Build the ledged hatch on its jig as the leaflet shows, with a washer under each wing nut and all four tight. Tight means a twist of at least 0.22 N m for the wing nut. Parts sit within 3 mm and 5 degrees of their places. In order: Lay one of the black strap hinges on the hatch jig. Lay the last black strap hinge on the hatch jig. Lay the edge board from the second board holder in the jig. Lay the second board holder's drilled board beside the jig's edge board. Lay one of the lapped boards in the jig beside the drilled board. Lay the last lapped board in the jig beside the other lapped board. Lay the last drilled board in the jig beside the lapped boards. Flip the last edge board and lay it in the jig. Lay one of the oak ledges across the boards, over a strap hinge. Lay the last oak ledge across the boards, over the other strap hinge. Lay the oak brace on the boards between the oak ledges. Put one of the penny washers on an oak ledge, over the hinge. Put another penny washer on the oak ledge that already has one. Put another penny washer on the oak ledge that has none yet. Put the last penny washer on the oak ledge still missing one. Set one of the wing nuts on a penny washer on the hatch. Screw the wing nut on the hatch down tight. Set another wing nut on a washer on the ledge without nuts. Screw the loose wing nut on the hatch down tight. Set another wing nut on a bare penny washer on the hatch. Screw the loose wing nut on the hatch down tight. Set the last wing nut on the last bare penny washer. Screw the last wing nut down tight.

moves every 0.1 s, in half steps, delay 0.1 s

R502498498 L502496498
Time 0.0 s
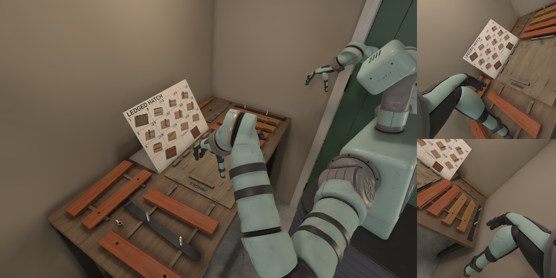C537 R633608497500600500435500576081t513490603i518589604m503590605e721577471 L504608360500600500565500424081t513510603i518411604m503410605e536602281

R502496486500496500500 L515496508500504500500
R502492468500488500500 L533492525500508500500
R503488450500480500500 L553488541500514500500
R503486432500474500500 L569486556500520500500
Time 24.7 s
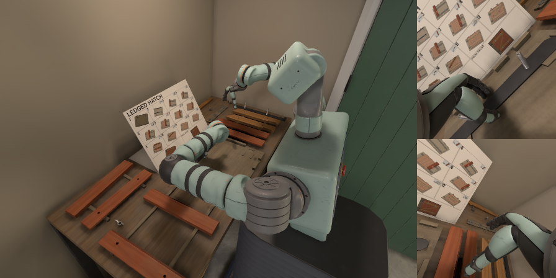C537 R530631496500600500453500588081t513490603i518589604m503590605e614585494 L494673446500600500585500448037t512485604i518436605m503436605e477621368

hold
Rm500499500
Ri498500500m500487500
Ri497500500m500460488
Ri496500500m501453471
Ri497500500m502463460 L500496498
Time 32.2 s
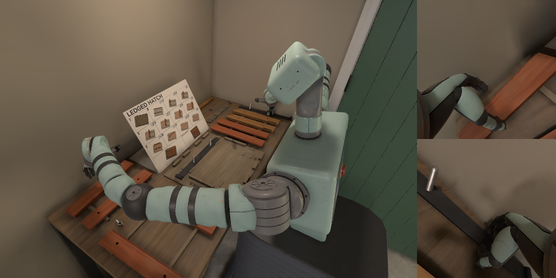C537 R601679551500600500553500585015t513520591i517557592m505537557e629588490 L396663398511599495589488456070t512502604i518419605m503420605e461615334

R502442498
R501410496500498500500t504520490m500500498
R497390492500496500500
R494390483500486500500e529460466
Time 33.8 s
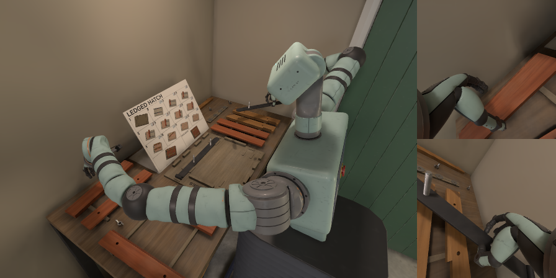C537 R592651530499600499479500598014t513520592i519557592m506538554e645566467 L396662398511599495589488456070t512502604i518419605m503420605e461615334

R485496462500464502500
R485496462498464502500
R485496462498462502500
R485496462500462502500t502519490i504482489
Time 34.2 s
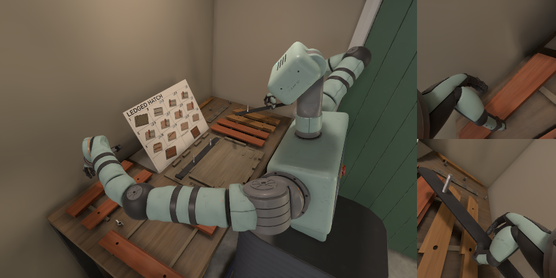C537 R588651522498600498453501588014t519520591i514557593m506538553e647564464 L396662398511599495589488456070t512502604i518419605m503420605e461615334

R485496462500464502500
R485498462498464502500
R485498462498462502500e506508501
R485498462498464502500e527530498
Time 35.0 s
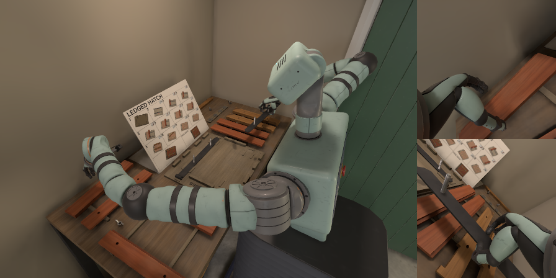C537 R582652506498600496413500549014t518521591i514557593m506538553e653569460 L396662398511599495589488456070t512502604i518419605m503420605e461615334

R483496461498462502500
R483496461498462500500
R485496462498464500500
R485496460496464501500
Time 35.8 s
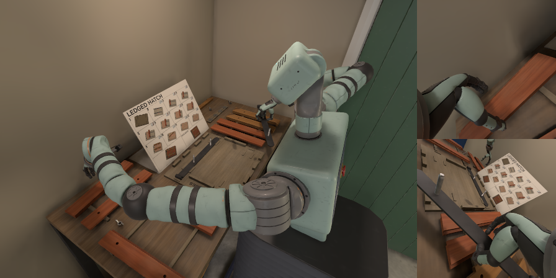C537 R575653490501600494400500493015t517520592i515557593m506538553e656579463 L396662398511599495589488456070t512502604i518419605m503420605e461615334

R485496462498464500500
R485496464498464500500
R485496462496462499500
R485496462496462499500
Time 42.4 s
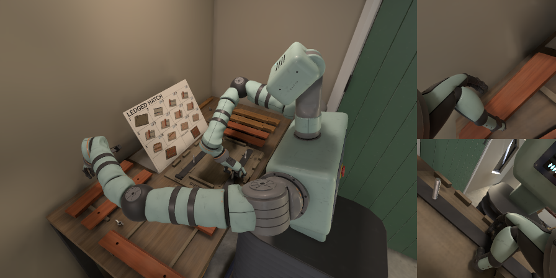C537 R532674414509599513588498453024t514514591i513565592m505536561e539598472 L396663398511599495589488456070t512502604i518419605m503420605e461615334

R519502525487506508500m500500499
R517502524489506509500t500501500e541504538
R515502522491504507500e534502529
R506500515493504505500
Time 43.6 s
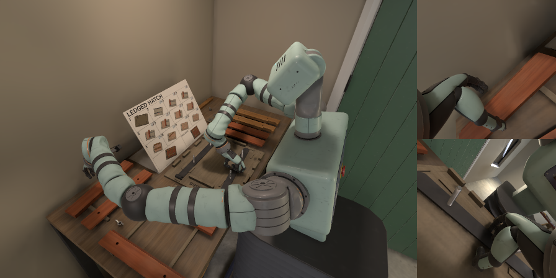C537 R532676423501600500585499448024t514515591i513565592m505537563e551600483 L396663398511599495589488456070t512502604i518419605m503420605e461615334

R517496492
R513496494i500501500
hold
hold
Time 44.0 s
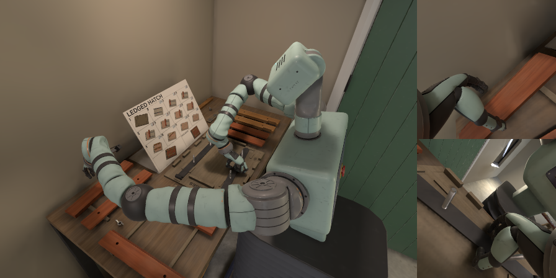C537 R535676421501600500585499448023t514514591i514563591m505537563e551600483 L396663398511599495589488456070t512502604i518419605m503420605e461615334

Rt499500499
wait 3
Rt501501500
Rt500501500
Rt501501500
R500498500
R496498503
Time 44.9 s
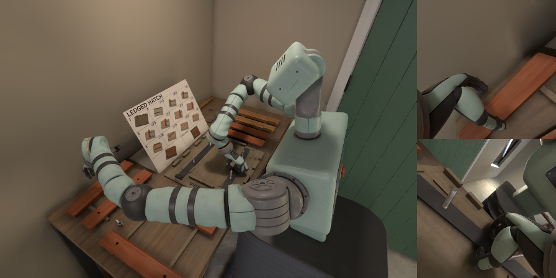C537 R535676421501600500585499448024t514514590i513565591m505537563e551600483 L396663398511599495589488456070t512502604i518419605m503420605e461615334

R491498505
R491498507t499500500
R493498505
hold
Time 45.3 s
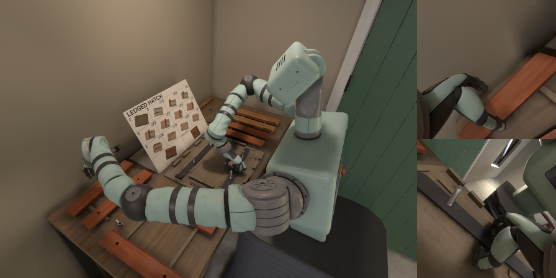C537 R533676422501600500585499448023t514515590i513565591m505537563e551600483 L396663398511599495589488456070t512502604i518419605m503420605e461615334

R504496499i500499500
R511496495i500498500
R513498494
R509498495
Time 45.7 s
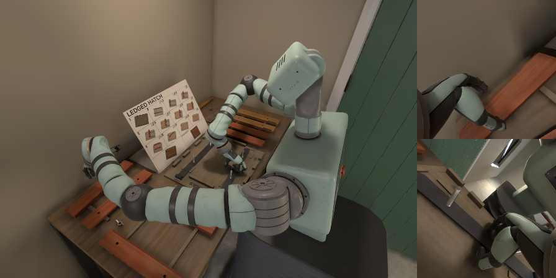C537 R534676422501600500585499448023t513515590i513564591m505537563e551600483 L396663398511599495589488456070t512502604i518419605m503420605e461615334

hold
hold
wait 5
R500480498500496500500
R501462496500494502500t500497500i500503500
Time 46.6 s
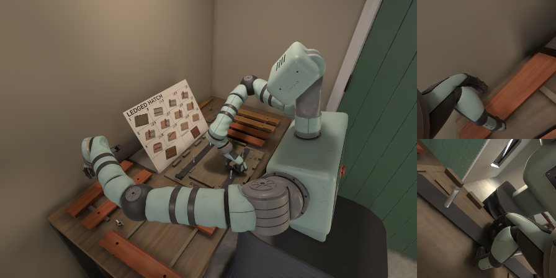C537 R534675422501600500585499448023t513515590i513564591m505537563e551601483 L396663398511599495589488456070t512502604i518419605m503420605e461615334

R499448494500492502500
R499442494500490502500e495458491
R499466496500492502500
R500494498500494500500
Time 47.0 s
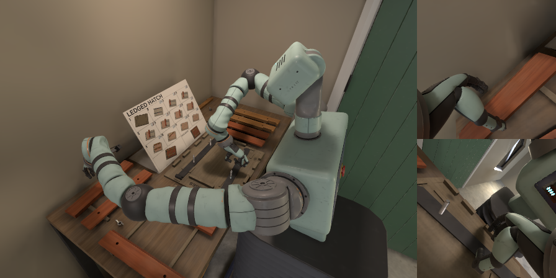C537 R533665421499600500589501454027t513512590i513566591m505537563e551593482 L396662398511599495589488456070t512502604i518419605m503420605e461615334

hold
hold
hold
hold
hold
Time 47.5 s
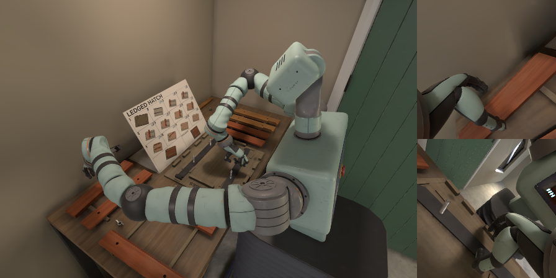C537 R533665420499600500590501455027t513512590i513567591m505537563e550592482 L396663398511599495589488456070t512502604i518419605m503420605e461615334

Rt500498504i500503505m500500503
Rt501494509i500510511m499504518
Rt499486513i502517513m498523537
Rt498481509i503516508m499543537
Rt500484505i502509503m500544524
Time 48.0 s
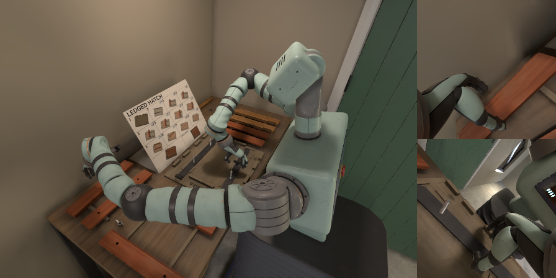C537 R533665420499600500590501455040t514506599i513578602m504540582e550592482 L396663398511599495589488456070t512502604i518419605m503420605e461615334

Ri503505499m499533507
Rt500496499m500517500
hold
hold
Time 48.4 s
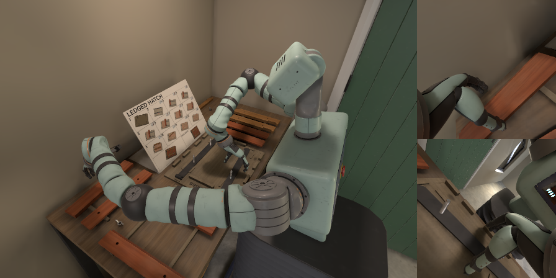C537 R533665420499600500590501455081t513490604i517587605m503586606e550592482 L396663398511599495589488456070t512502604i518419605m503420605e461615334

Rt500499500
Ri500503499
Rt500511501i500496500m500494500
R502500498t500517501i500491500m500489500
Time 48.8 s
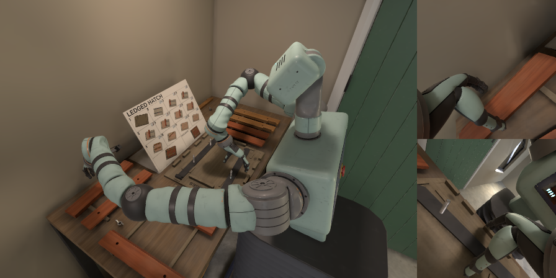C537 R533665420499600500590501455081t513489603i518586605m504589605e550592482 L396663398511599495589488456070t512502604i518419605m503420605e461615334

R502502498t500515501i500490500m500487500
Rt500512500m500487500
R502500500t500505500i500493499m500488500
R502502500t500504500i500491500m500495500
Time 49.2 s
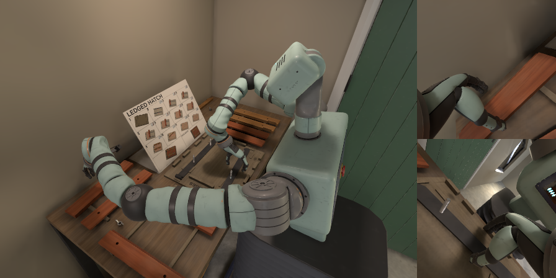C537 R533666420499600500590501455055t513507604i517576605m504574605e550593482 L396663398511599495589488456070t512502604i518419605m503420605e461615334

R502502500t500504500i500495500m500495500
R502502500i500495500
Rt500505500i500498500
R502500498t500501500
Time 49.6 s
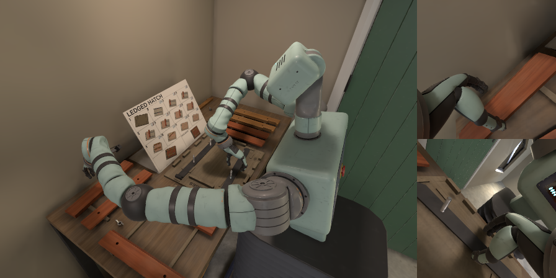C537 R533667420499600500590500455044t513511604i517568605m504568605e550594482 L396663398511599495589488456070t512502604i518419605m503420605e461615334

R502502498t500505500i500496500m500498500
R502502500500502502500t500499500i500499500m500499500
R502500500t500499500
R502500500
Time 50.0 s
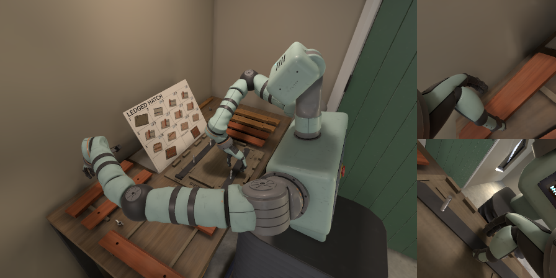C537 R533668420499600500589501455040t513514604i517565605m504566605e550594482 L396663398511599495589488456070t512502604i518419605m503420605e461615334

R502506500i500501500
R502512500
R502516498
R502518498
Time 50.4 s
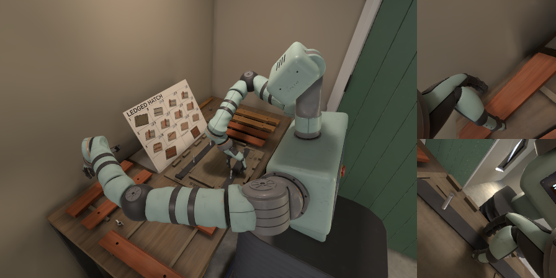C537 R533670420499600500589501455042t513512604i517566605m504566605e550596482 L396663398511599495589488456070t512502604i518419605m503420605e461615334

R504514501
R504506501
hold
Rt500502500i500498500m500498500
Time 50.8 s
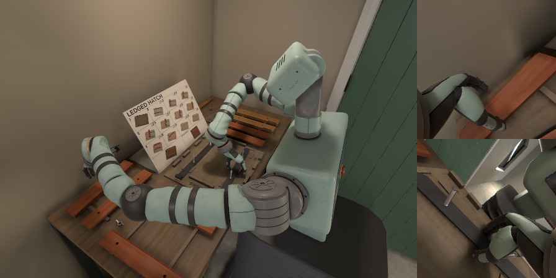C537 R533673420499600500589501455042t513512604i517566605m504566605e550598482 L396662398511599495589488456070t512502604i518419605m503420605e461615334

Rt500508500i500492500m500492500
Rt500512500i500488500m500488500
Rt500505500i500497500m500499500
Rt501512497i500492498m500497499
Rt502520494i500489496m500495497
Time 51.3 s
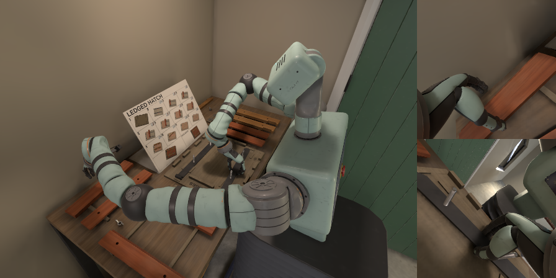C537 R533673420499600500589501455028t513519605i517559606m504560605e550598482 L396663398511599495589488456070t512502604i518419605m503420605e461615334

Rt502522493i500486496m500493498
Rt502522493i500486496m500492498
hold
Ri499486496
hold
R502496500
R502480498
R504460499500502500500
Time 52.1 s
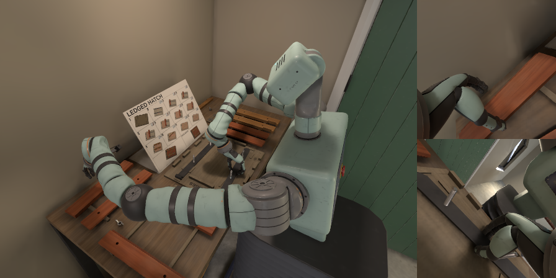C537 R533673420499600500589501455025t513521604i518558605m504559605e550598482 L396663398511599495589488456070t512502604i518419605m503420605e461615334

R508442497500506498500
R513430496500510498500
R511452495500510498500
R508484497500508498500
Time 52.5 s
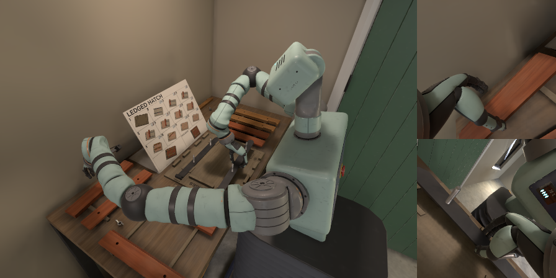C537 R535661420499600500587501450025t513521604i518558605m504559605e552591483 L396662398511599495589488456070t512502604i518419605m503420605e461615333

hold
R502498500500502500500
hold
hold
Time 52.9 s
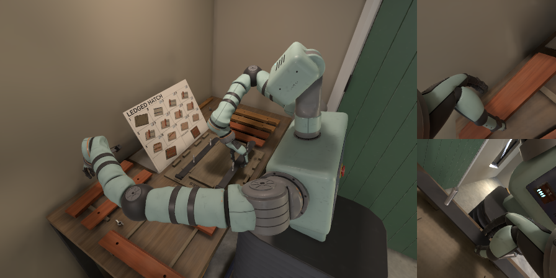C537 R535661420500600500585500447025t513521604i518558605m504559605e553590484 L396663398511599495589488456070t512502604i518419605m503420605e461615334

R502512498e494510497
R502532498e490522497
R502540500500498500500e488528496
R502534500
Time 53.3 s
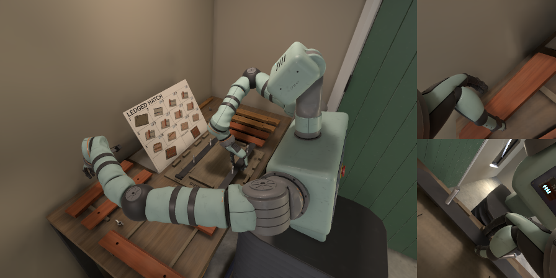C537 R535665420500600500585500447025t513521604i518558605m504559605e552592483 L396662398511599495589488456070t512502604i518419605m503420605e461615334

R502524500
R504518499t501516495i500489497m500494498
R504508499t500506499i500496499m500498499
Rt500499500i500501500m500501500
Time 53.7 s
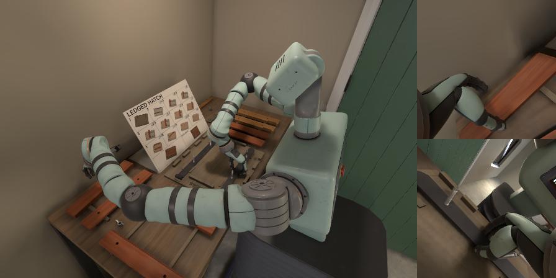C537 R535672420500600500585500448025t513521604i518558605m504559605e551597483 L396662398511599495589488456070t512502604i518419605m503420605e461615333

Rt500499500m500502500
Rt500496500i500503500m500503500
Rt500496500i500503500m500503500
Rt500494500i500505500m500504500
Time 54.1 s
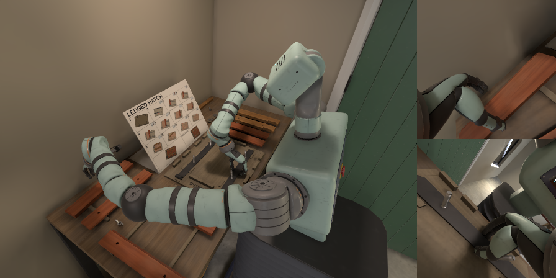C537 R535672420500600500585500448028t513519604i518560605m503561605e551598483 L396663398511599495589488456070t512502604i518419605m503420605e461615333

hold
hold
hold
hold
R498498502
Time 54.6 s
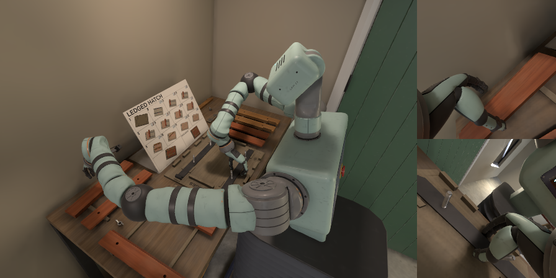C537 R535672420500600500585500448037t512515604i518564605m503564605e551598483 L396663398511599495589488456070t512502604i518419605m503420605e461615333

R493498505
R491498507
R491498507
R491498505
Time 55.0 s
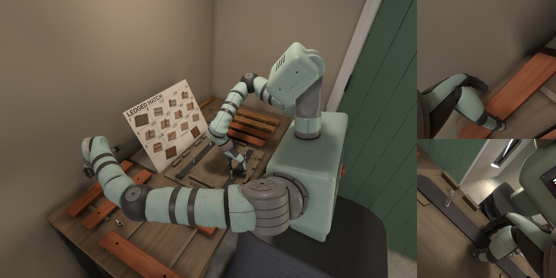C537 R534672420500600500585500448037t512514604i518564605m503564605e551598483 L396663398511599495589488456070t512502604i518419605m503420605e461615333

R493498505m500499500
R504496499
R517496490
R515498492
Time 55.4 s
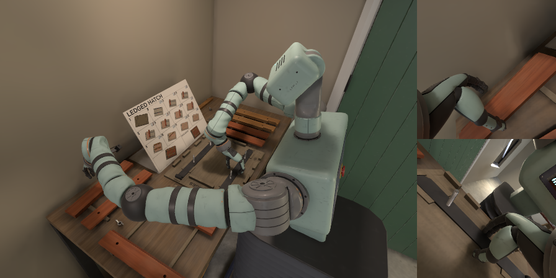C537 R533672421500600500585500448038t512514604i518564605m503565605e551598483 L396663398511599495589488456070t512502604i518419605m503420605e461615333

hold
hold
hold
R503478504500506500500 L504512501
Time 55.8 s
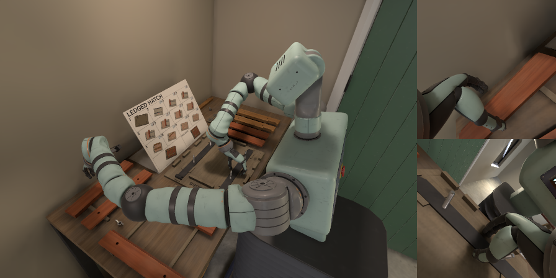C537 R534672420500600500585500448037t512514604i518564605m503564605e551598483 L396663398511599495589488456070t512502604i518419605m503420605e461615333

R504462513500514500500t500497500i500503500m500503500 L506528503500498500500
R509468523500524500500t500491500i500509500m500509500 L506530503
R510480532500532500500t500486500i500514500m500514500 L504526501498500500500
R512486534500536500500t500486500i500513500m500513500e557486530 L504524501
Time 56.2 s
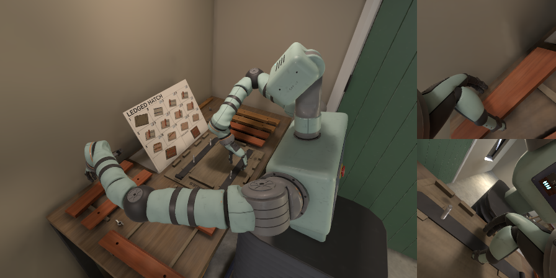C537 R535667423500600500579500439043t512512604i518567605m503567605e557594486 L396668398511599495589488457070t512502604i518419605m503420605e462618335

R511488536500538500500t500491500m500509500e557484526 L504520499t500497500i500503500m500503500
R509488536500536500500 L504510499t500494500i500505500m500505500
R510486534500536500500 Li500505500m500505500
R512486534500536500500 Lt500495500i500505500m500505500
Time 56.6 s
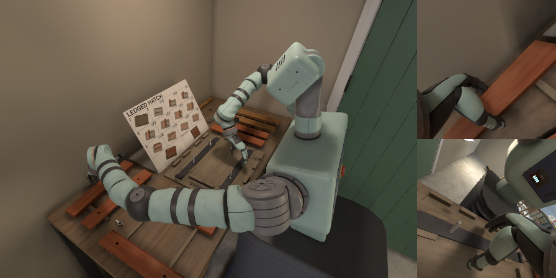C537 R537664431500600500559500419069t512498604i518580605m503580605e570591493 L396673399511599494589487457065t513500604i518422605m503422605e463620336

R512488534500536498500 Lt500495500i500505500m500505500
R510488534500538498500 Lt500495500i500505500m500505500
R510486534500538500500 Lt500499500i500501500m501500500
R510486534500536500500 Lt500492500i500505500m500502500
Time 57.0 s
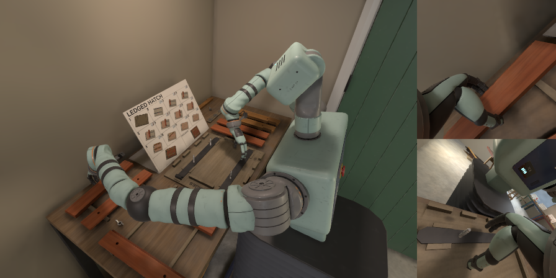C537 R539662440500600500530500404070t512498604i518580605m503581605e584589496 L396673399511599494589487457056t513495604i518427605m503427605e463620336

R510486534500536500500 Lt501483499i500510500m500505500
R512486534500536500500 Lt501477498i499514499m500507499
R512488534500536500500 Lt501479498m500507499
R510488534502536500500 Lt501478497i499515499m500509499
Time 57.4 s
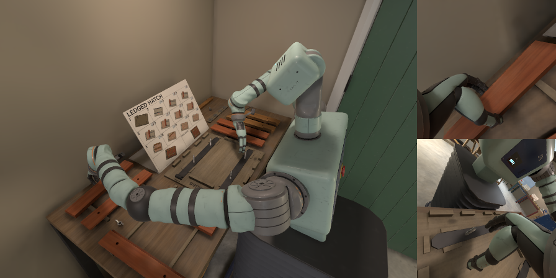C537 R541659448500600499502499400070t512498604i518580605m503581605e598587497 L396673399511599494589487457053t512493605i518428605m503427605e463620336

R510486534502536500500
R510486534500536500500 Lt502478497
R510486534500536500500
R510486534500536500500
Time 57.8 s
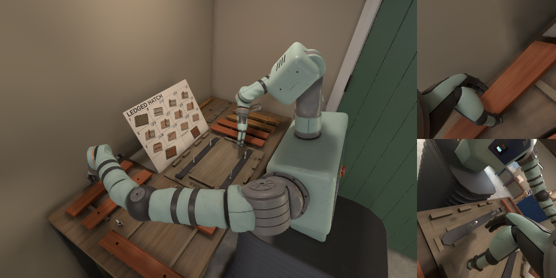C537 R543657456500600500474500404070t512498604i518580605m503581605e610585495 L396673399511599494589487457053t512493604i517428605m503427605e463620336

R510486534500538500500
R510486534500538498500
R510486534500536498500
R510486534502536500500
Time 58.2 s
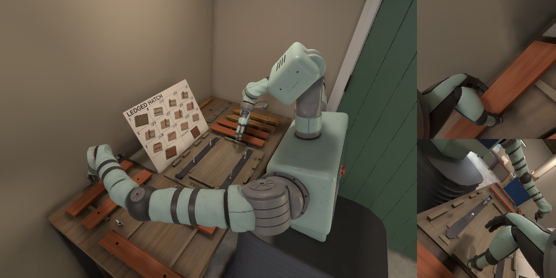C537 R545654464501600499447500415070t512498604i518580605m503581605e621583492 L396673399511599494589487457053t513493605i517428605m503427605e463620336

R510488534502536500500
R510486532500536500500
R510486532500536500500
R512486534500536500500
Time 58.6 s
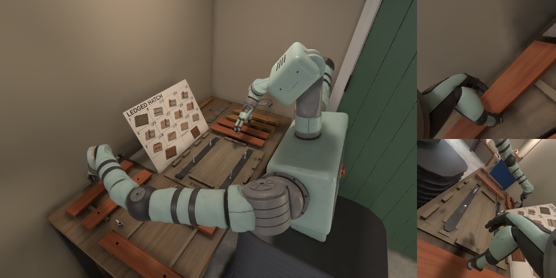C537 R546652471500600500428500431070t512498604i518580605m503581605e629582488 L396673399511599494589487457053t513493605i517428605m503427605e463620336

R512486534502536500500
R510486532502536500500
R508486531500536500500
R507488525500528500500e515504492
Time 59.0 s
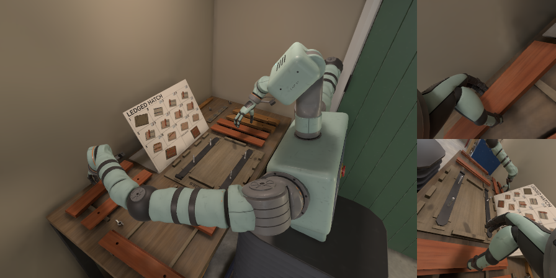C537 R549649480500600500410500457070t512498604i518580605m503581605e636581483 L396673399511599494589487457053t513493605i517428605m503427605e463620336

R506492517502520500500
R503494508
R502496500500502500500
hold
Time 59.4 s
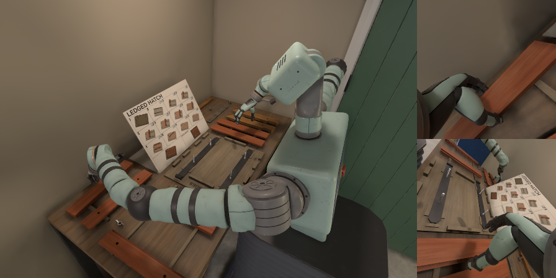C537 R549648483500600500405500469070t512498604i518580605m503581605e639581481 L396673399511599494589487457053t513493605i517428605m503427605e463620336

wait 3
R501496496
hold
R501498496
hold
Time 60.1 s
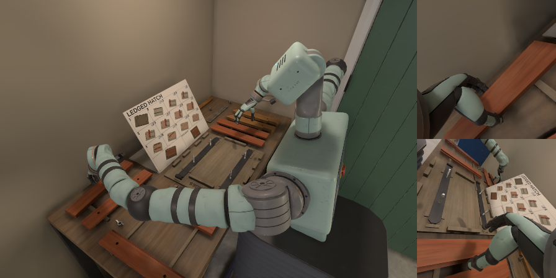C537 R549648483500600500405500468070t512498604i518580605m503581605e639581481 L396673399511599494589487457053t513493605i517428605m503427605e463620336

Lt500478497i500515499
hold
L503482496
L505458493
L517438480502502500500
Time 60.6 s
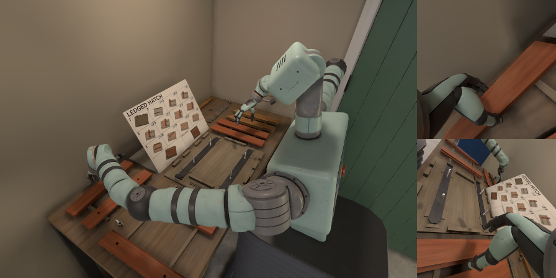C537 R549649483500600500405500468070t512498604i518580605m503581605e639581481 L396672399511599494589487457053t512493604i518428605m503427605e462619336

L538434457502504500500
L555448439500506498500
L566474426498508498500e502484395
R500496498 L578490434499514496500e509482402
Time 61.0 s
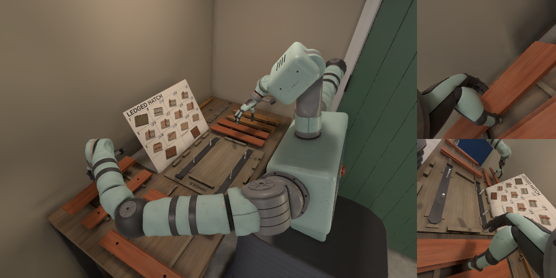C537 R549648483500600499405500468070t512498604i518580605m503581605e639581481 L402661393510599495588489455053t512493604i518428605m503427605e461615320

L587494453499524494500e515488419
L588490477499530494500
L580490503499534494500
L574490520499536496500
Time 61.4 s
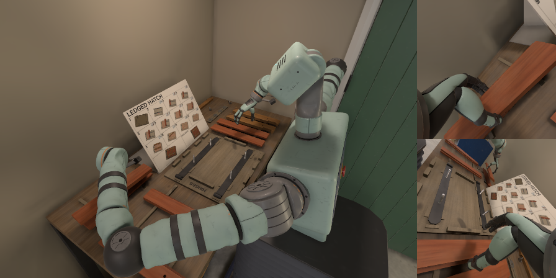C537 R549648483500600500405500468070t512498604i518580605m503581605e639581481 L421658381510599492579487441053t512493604i518428605m503427605e463612301

L571492526499536496500
L569490527499536494500t502478498
L571490528499538494500
L571490528499538496500
